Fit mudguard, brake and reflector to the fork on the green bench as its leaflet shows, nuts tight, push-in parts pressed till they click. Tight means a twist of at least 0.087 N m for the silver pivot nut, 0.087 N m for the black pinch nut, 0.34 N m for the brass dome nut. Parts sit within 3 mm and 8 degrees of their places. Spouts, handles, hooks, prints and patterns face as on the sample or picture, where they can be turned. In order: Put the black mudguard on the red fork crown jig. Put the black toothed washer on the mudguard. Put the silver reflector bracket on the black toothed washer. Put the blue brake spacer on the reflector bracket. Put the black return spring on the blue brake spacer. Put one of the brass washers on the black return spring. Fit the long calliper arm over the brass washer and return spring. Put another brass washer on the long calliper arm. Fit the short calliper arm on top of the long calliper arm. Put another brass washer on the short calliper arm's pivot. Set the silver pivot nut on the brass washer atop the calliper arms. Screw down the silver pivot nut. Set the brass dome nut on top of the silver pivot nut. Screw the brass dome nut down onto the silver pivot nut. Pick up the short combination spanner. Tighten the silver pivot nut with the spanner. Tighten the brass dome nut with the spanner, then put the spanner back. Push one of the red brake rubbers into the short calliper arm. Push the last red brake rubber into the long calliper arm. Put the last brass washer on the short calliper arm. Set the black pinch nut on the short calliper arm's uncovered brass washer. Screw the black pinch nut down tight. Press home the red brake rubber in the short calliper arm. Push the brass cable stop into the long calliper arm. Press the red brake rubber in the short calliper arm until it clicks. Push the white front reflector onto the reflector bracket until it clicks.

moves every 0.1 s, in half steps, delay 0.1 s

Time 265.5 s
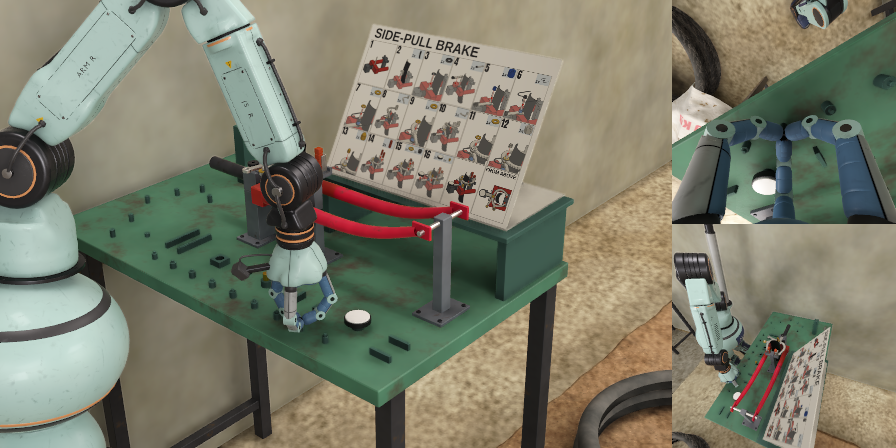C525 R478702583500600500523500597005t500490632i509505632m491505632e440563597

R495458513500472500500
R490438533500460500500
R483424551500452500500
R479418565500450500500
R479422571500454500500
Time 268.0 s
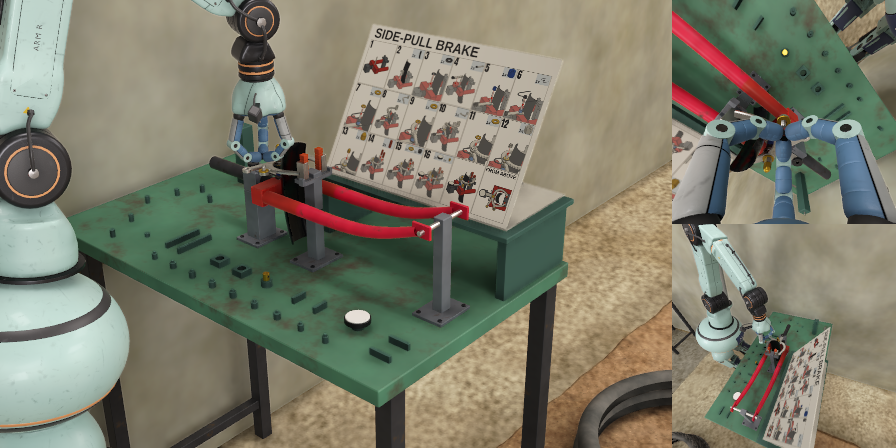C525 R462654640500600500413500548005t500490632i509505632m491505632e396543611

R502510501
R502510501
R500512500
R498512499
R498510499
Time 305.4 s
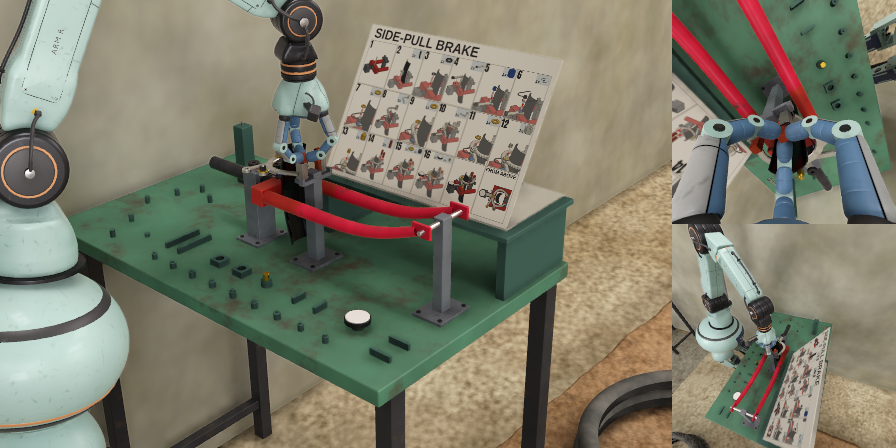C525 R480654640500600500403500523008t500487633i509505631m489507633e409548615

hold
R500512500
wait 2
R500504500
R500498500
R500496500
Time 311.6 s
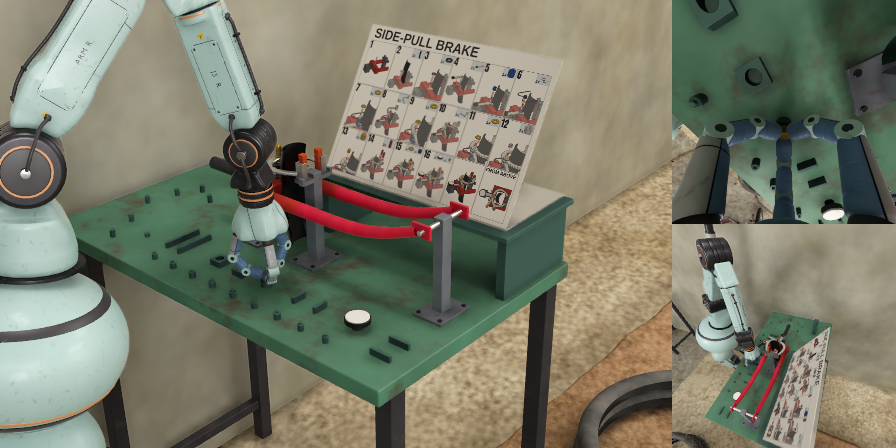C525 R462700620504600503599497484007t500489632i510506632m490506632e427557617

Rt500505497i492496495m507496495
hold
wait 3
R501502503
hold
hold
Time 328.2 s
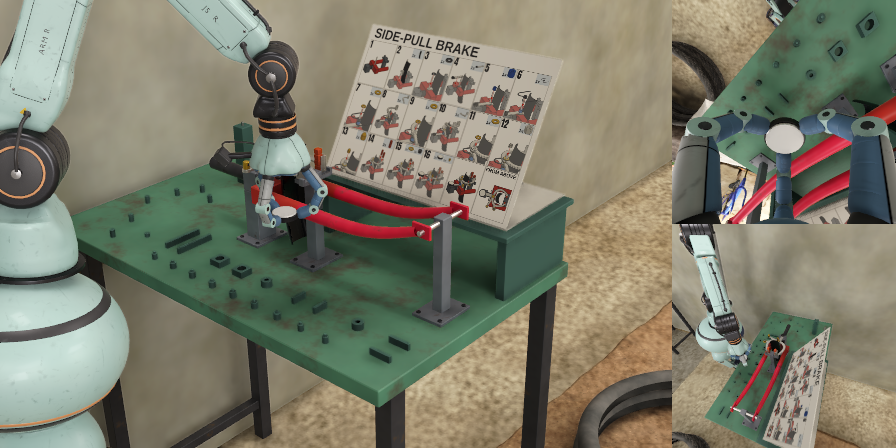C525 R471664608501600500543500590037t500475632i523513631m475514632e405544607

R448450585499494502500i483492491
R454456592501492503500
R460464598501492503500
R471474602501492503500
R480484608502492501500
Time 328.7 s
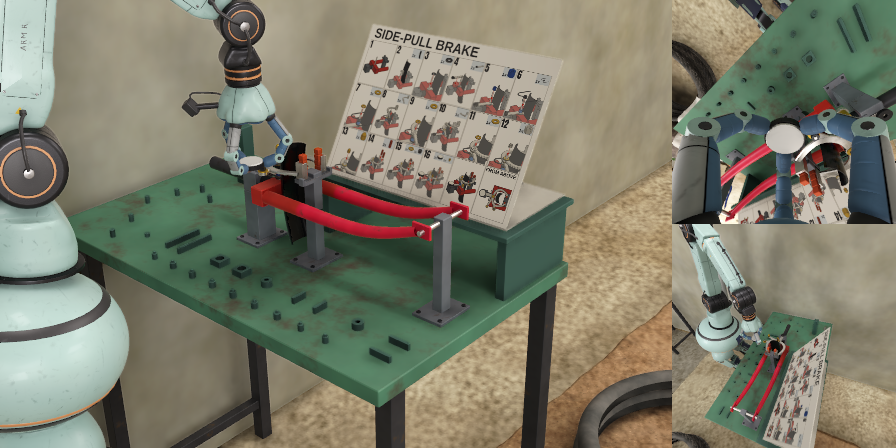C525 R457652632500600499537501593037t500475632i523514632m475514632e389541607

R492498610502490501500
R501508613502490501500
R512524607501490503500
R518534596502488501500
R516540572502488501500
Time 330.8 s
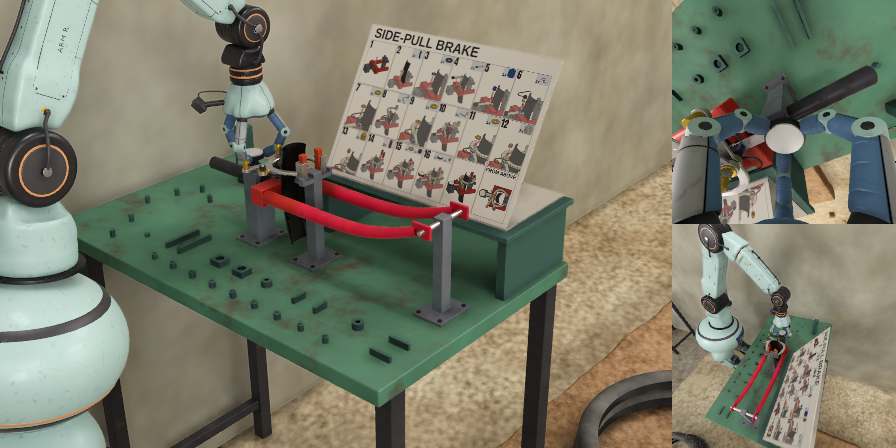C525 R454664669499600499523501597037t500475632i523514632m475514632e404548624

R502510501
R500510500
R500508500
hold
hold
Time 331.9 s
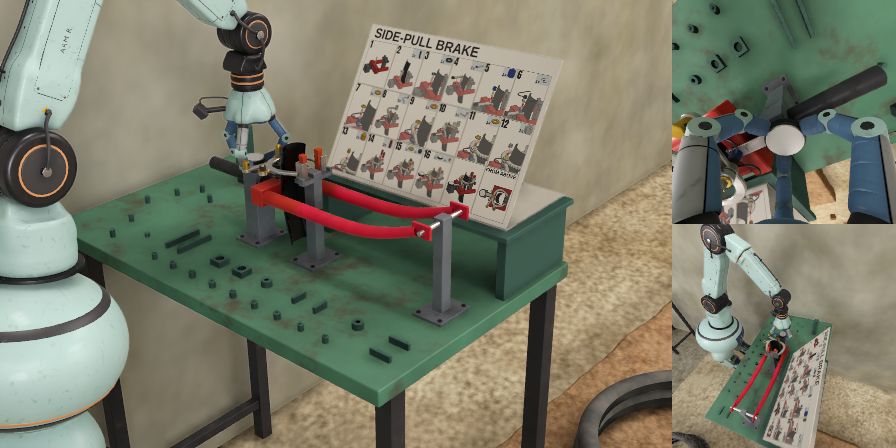C525 R455667669499600498523502597036t500476631i523514631m476514630e406550625

R500514500
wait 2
R500504500
R500498500
R500498500
hold
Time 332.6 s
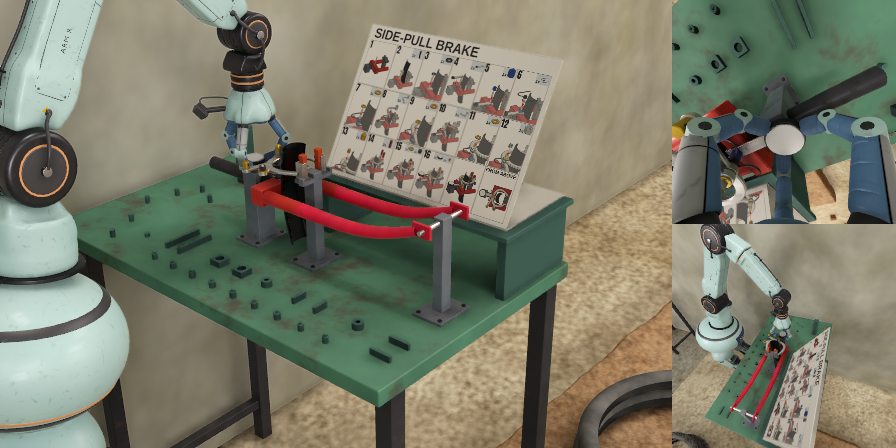C525 R455667669499600498522502597037t500476631i523513631m475514630e406550625

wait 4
Rt500510495i486493494m514492493
Rt500499500i499500500m501499500
Rt500498500i501501500m499501500
Rt500496500i503502500m498501502
Rt500497500m498501503
hold
hold
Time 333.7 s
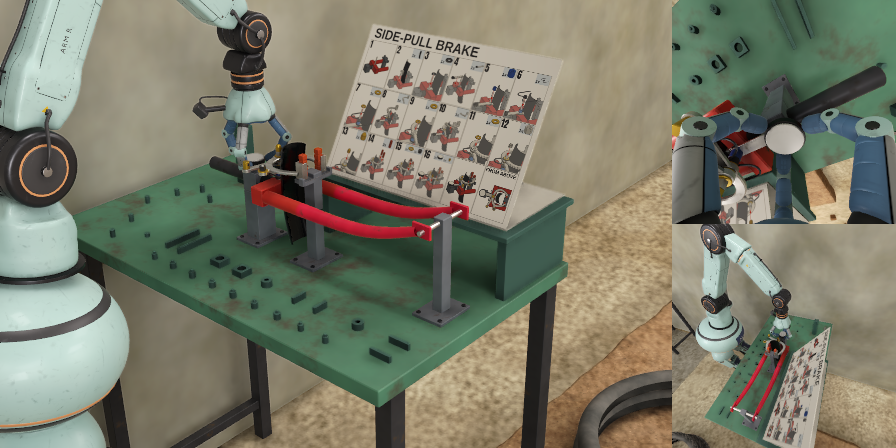C525 R455667669499600498522502597044t500471632i526515632m472515633e406550625

Rt500498501i501501501m501500499
Rt500497501i502501501m500500499
Ri502501501
Rt500499501
Ri501500501m500501500
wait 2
R500490500
R500472500
R504456495
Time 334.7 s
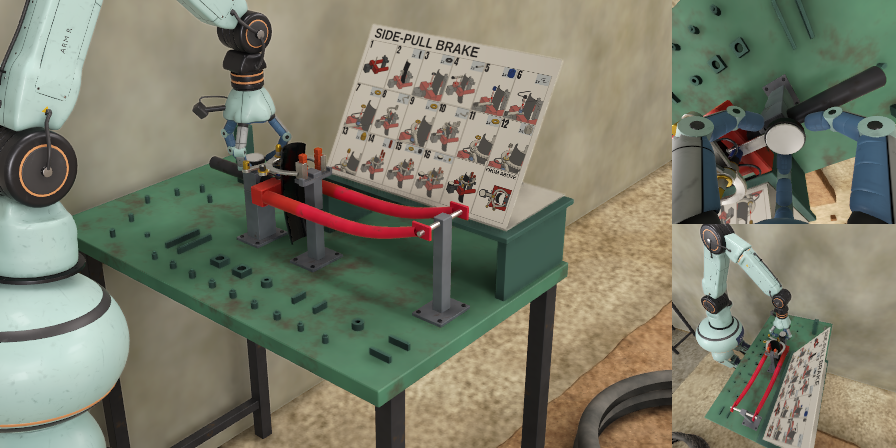C525 R455666669499600498522502597049t500468634i528517634m472516633e405549625

R509448488t500499500
R516436478
R525420466
R530408460
R531406456
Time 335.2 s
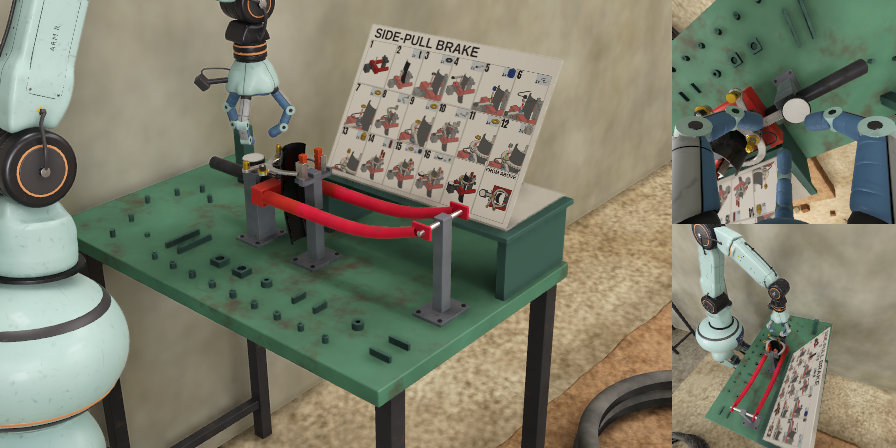C525 R458650665499600498522502597049t500467634i528517634m472517633e400545618

R529418462
R522440470
R513464481
R507484492
hold
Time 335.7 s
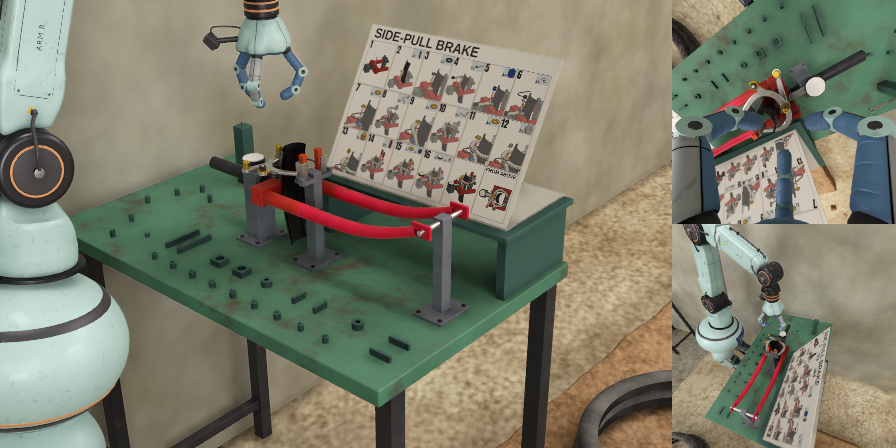C525 R464632656499600498522502597050t500467634i528517634m472517633e395543612

hold
hold
Rt500497506i507504511m493504511
Rt500481513i517510512m483509512
Rt500476511i518510509m479512510
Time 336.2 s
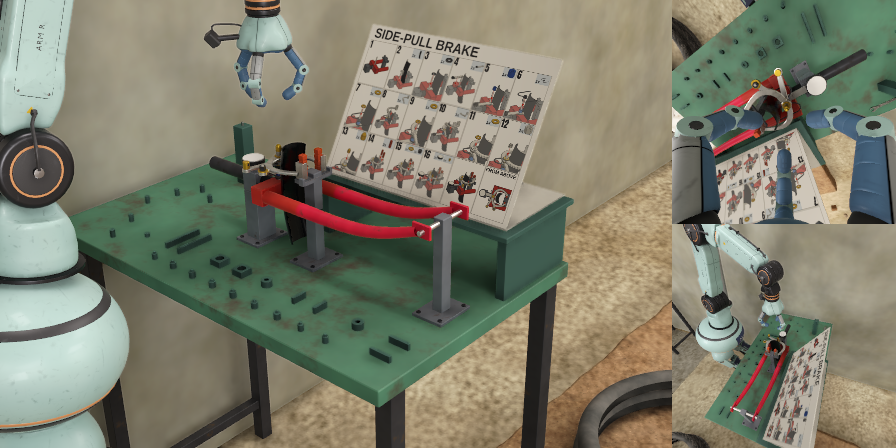C525 R465631655499600498522502597058t500464638i533519640m467519640e395543612

Ri514508504
Rt500492501
hold
Rt500499500
Rt500499500
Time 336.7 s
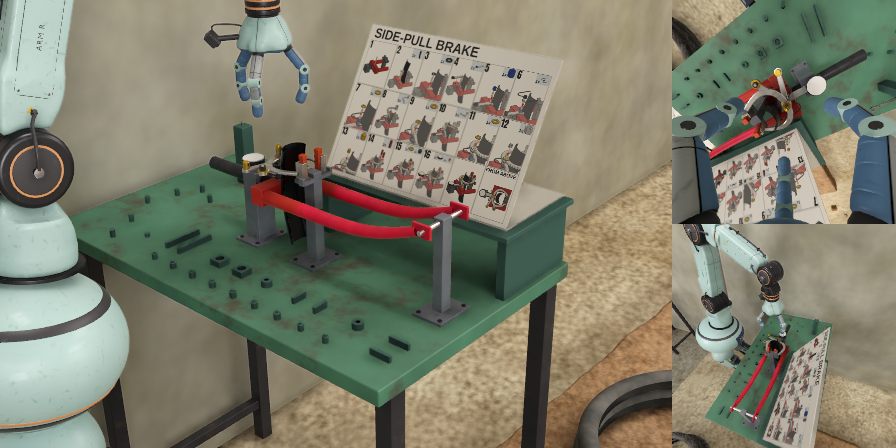C525 R465631655499600498522502597100t500442647i550529647m450529647e395543613

hold
hold
hold
hold
hold
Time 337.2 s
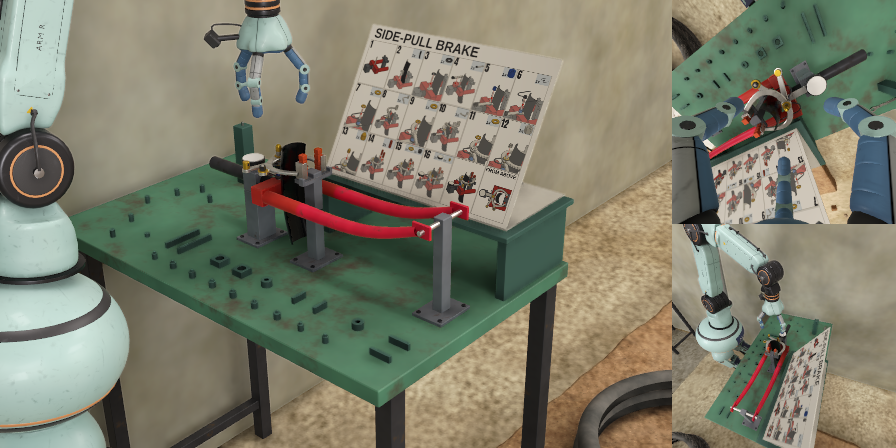C525 R465631655499600498522502597100t500442647i550529647m449529647e395543613

hold
hold
hold
hold
hold
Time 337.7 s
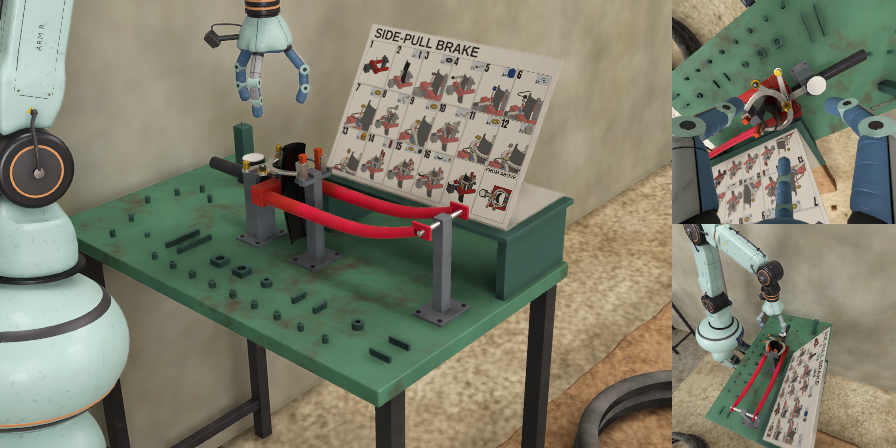C525 R465631655499600498522502597100t500442647i550529647m449529647e395543613

done
